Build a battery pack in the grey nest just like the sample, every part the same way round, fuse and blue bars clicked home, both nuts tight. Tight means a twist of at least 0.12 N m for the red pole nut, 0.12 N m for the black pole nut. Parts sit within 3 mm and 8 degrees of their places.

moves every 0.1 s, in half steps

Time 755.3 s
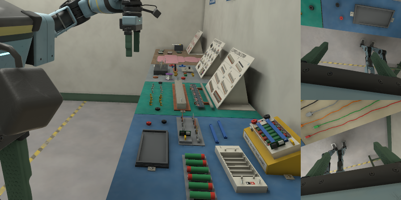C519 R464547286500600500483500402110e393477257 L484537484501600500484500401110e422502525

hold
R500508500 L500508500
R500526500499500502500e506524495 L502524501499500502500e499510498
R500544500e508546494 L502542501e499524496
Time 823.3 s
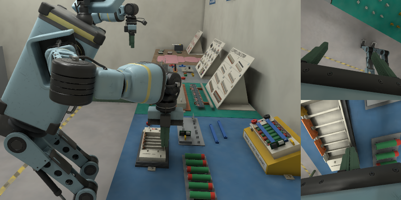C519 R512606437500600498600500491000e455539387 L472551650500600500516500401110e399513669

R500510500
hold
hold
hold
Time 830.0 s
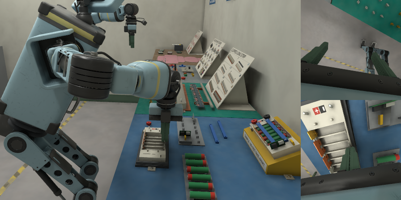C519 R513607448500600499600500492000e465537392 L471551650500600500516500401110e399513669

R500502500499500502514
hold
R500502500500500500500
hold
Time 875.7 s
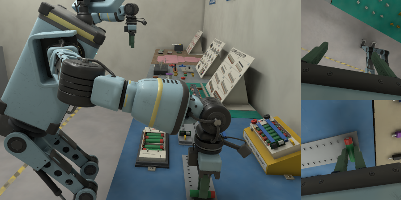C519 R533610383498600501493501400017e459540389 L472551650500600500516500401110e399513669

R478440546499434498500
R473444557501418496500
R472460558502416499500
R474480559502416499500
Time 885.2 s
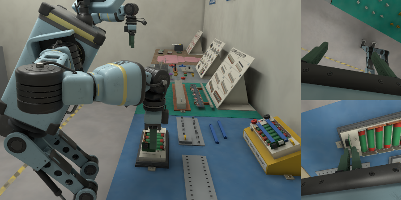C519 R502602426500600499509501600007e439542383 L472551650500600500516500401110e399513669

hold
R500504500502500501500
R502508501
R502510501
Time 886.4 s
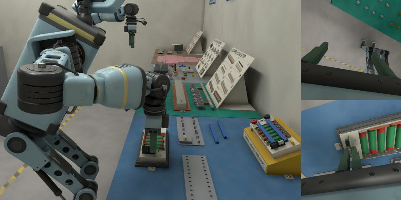C519 R503605426500600500509500600007e439542383 L472551650500600500516500401110e399513669

R500508500
hold
hold
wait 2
R500502500500500500510
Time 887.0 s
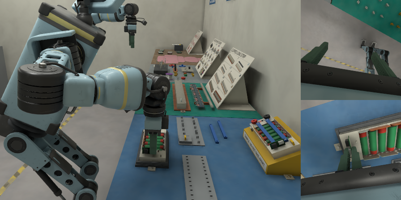C519 R503606426500600500509500600007e439542383 L471551650500600500516500401110e399513669

R500502500500500500507
hold
hold
hold
hold
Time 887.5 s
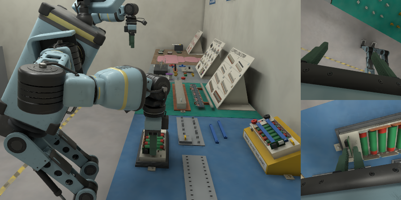C519 R503606426500600500509500600014e439542383 L472551650500600500516500401110e399513669

R502474501
R505454504500506500500
R524464526500536500500
R545488551500568500503
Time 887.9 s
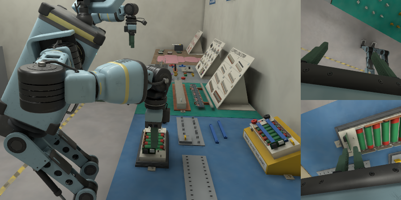C519 R505600428500600500520500598014e442541383 L471551650500600500516500401110e399513669

R558500565500582500500
R558502565500586500500e591480531
R556500565500586500500e587478537
R556498563500586500500e582478539
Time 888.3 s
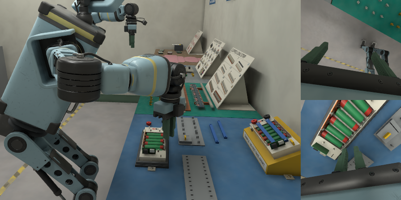C519 R517600442500600500573500568017e461537390 L472551650500600501516501401110e399513669

R554504562500588500500e577486544
R556506563499588498500e575490550
R554528562501582498500e572498553
R548548556500574500500
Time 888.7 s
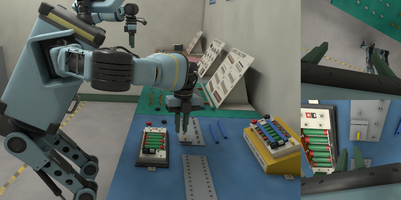C519 R529602455500600499599500512017e477535400 L471551650500600501516500401110e399513669

R530538534500546500500
hold
R500500500
hold
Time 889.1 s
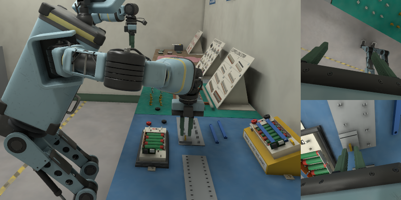C519 R533607459500600499600500491017e483536405 L471551650500600500516500401110e399513669

R500500500500500500500
hold
R500508500
R501522498
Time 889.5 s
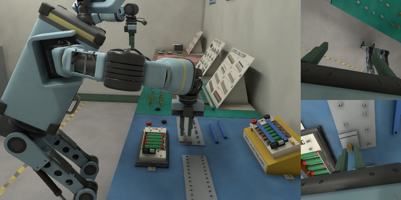C519 R533608459500600499600500491017e483536405 L472551650500600500516500401110e399513669

R501526498
hold
R500504500
R500500500502500499484
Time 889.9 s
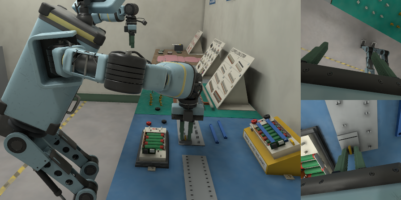C519 R533611459500600499600500491017e483537405 L472551650500600500516500401110e399513669

hold
R500500500500500500500
hold
hold
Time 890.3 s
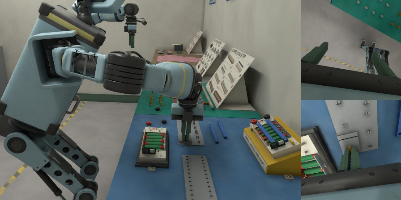C519 R533611459500600500600500491004e483538405 L472551650500600500516500401110e399513669

hold
R500470500
R495442494
R479434466
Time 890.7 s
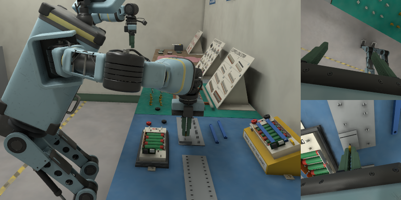C519 R533605459500600500600500491004e481536404 L472551650500600500516500401110e399513669

R459446435
R444468414
R438488408
R436500406
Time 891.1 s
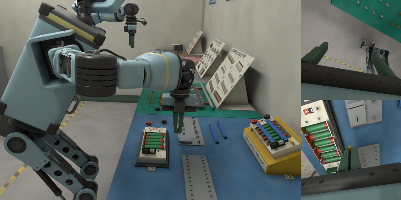C519 R522597442500600500600500492004e465536392 L471551650500600500516500401110e399513669

R440506407
R443526412
R452544425
R470534455
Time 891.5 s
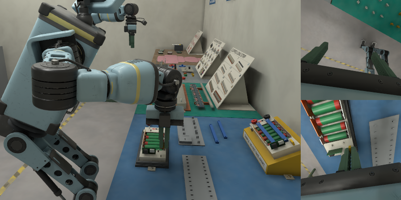C519 R510602424500600500600500492004e444541384 L471551650500600500516500401110e399513669

hold
hold
R502500501
hold
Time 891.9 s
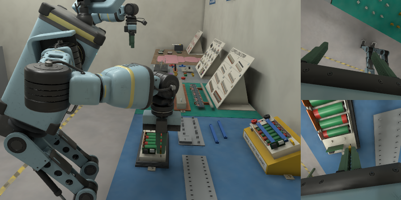C519 R508604422500600500600500492004e442541384 L472551650500600500516500401110e399513669

R502504501
R501506502
R501508502
R501506502
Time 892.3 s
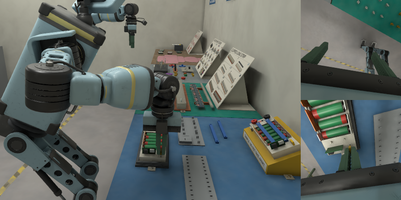C519 R509605422500600500600500492004e443541384 L472551650500600500516500401110e399513669

R502504501
hold
R502504501
R500506500
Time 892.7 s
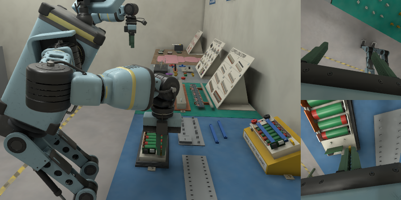C519 R509606423500600500600500492004e443541384 L471551650500600500516500401110e399513669

R500508500
R500510500
R500514500
R500518500
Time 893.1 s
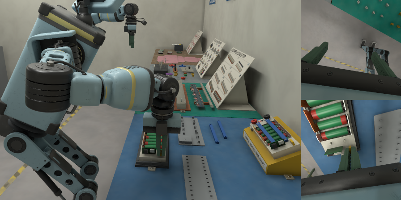C519 R509606423500600500600500492004e443541384 L471551650500600500516500401110e399513669

R501522498
R501526498
R501528498
R501530498
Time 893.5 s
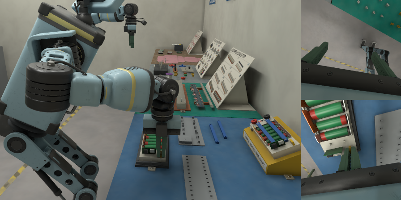C519 R509607423500600500600500492004e443541384 L471551650500600500516500401110e399513669

R500532500
R502502499
hold
hold
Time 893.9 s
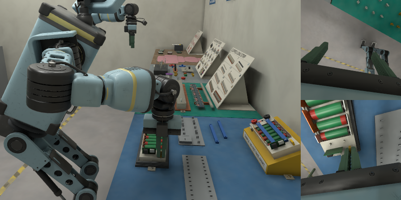C519 R509607422499600500600501492004e443541384 L472551650500600500516500401110e399513669

hold
hold
hold
R502500501500500500500
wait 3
R500500500
hold
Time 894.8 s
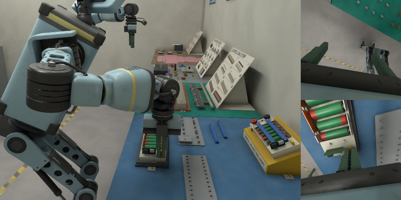C519 R509607422500600500600500492004e444541384 L471551650500600500516500401110e399513669

hold
hold
R500500500500500500510
R500500500500500500509
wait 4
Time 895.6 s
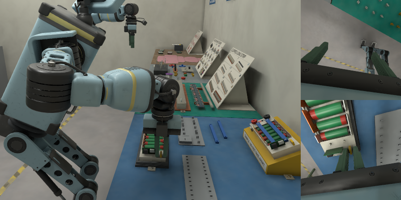C519 R509607422500600500600500492013e443541384 L472551650500600500516500401110e399513669

R500482500
R507468504
R533474531
R561490560500500500511
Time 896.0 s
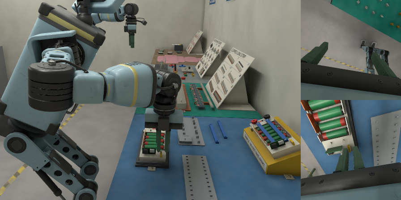C519 R511602425500600500600500491013e447540385 L471551650500600500516500401110e399513669

R578500575
R580502576
R576500573e597490552
R576500573e590488556
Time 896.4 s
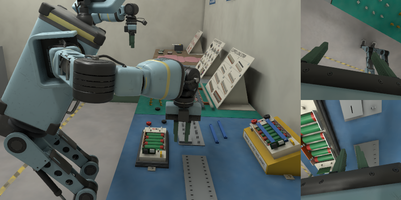C519 R528603441499600500600501492024e468538394 L472551650500600501516500401110e399513669

R578500575e587492564
R578502575e582496568
R578500574e574496572
R578500574
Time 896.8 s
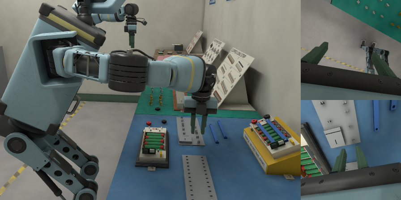C519 R545603457499600500600501492024e487537409 L472551650500600500516500401110e399513669

R576504575
R574514572
R566540564
R555558552
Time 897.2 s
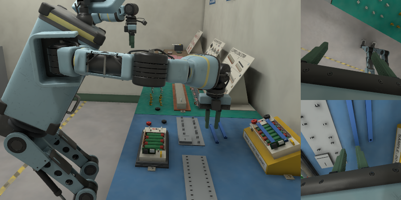C519 R561606472499600500600501492024e500540427 L472551650500600501516500401110e399513669

R533544529
R512516508
R501502498
hold
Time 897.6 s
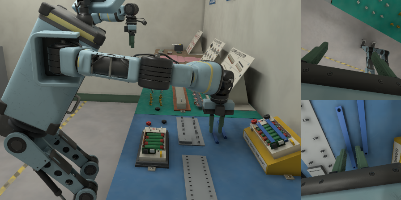C519 R565612476499600500600501491024e503543434 L471551650500600501516500401110e399513669

hold
hold
R498512501501502498500e502496501
R496522505e501502502
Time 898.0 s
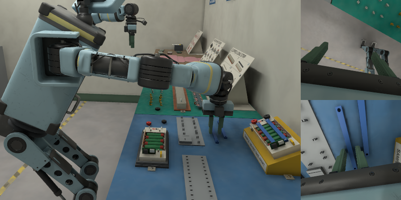C519 R565614476500600500600500491024e503543433 L471551650500600500516500401110e399513669

R496516505
R499506504
hold
R500500500500500500476
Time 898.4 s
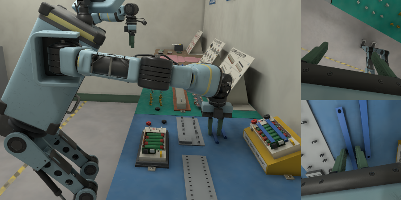C519 R565615477500600501600500491024e503544434 L472551650500600500516500401110e399513669

hold
hold
hold
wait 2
R500462500
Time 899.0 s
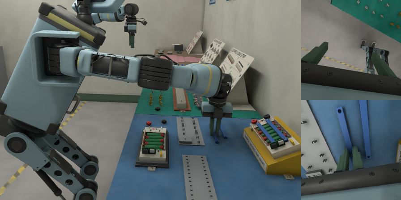C519 R565615477500600501600500491011e503544434 L472551650500600500516500401110e399513669

R495426496
R461426482
R425454465499500502500
R406476453e446478409
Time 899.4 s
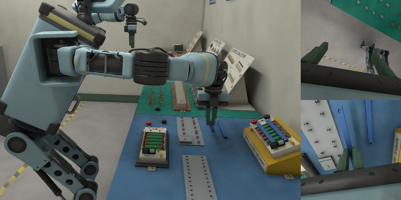C519 R557602473501600500600499491011e498538424 L472551650500600500516500401110e399513669

R398492451e442486414
R393500451e437496418
R393502451e431502423
R395500452e424504425
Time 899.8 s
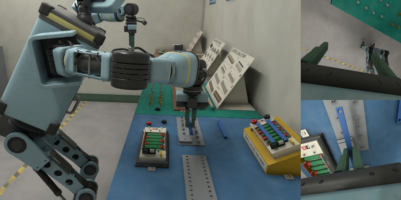C519 R535601463501600500600499491011e484536406 L472551650500600500516500401110e399513669

R393502451e419506430
R395500452
R397504453
R399518453
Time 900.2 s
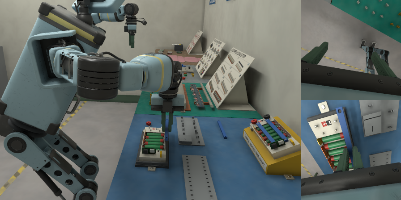C519 R512601453501600500600499491011e466538392 L471551650500600500516500401110e399513669

R410528458
R445520475
R480508492
hold
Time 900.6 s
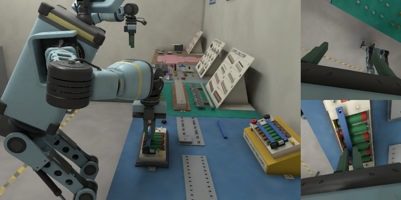C519 R500605447500600500600500491011e453540387 L471551650500600500516500401110e399513669

hold
hold
R501502498
R501504498
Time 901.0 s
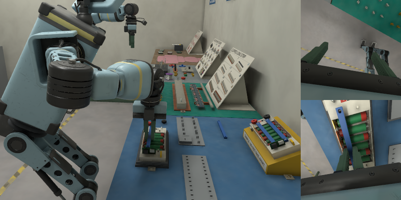C519 R500605447500600500600500491011e454540387 L471551650500600500516500401110e399513669

R501508498
R500510500
R500512500
R500512500498500499500
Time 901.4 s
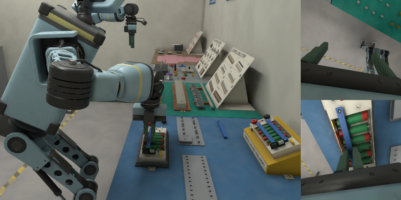C519 R500607447500600500600500491011e454541387 L471551650500600500516500401110e399513669

R500512500
R500514500
R500518500
R500524500
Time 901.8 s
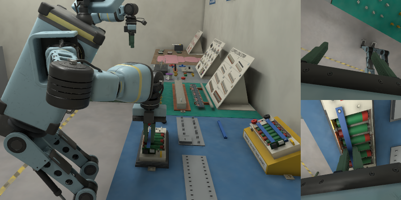C519 R500608447500600499600500491011e454541387 L471551650500600500516500401110e399513669

R500526500
R502502499
hold
R502502501
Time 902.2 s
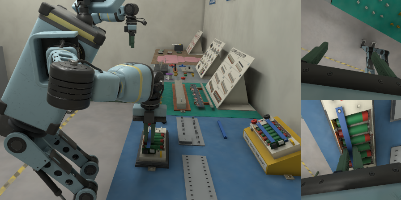C519 R500608447500600499600500491011e454541387 L472551650500600500516500401110e399513669

hold
hold
hold
R500500500
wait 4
R500500500500500500510
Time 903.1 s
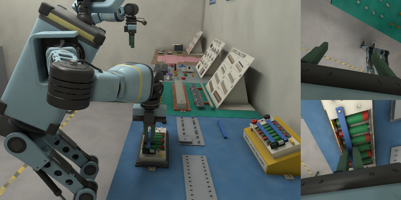C519 R500608447500600499600500491011e454541387 L471551650500600500516500401110e399513669

R500500500500500500504
hold
hold
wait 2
R500480500
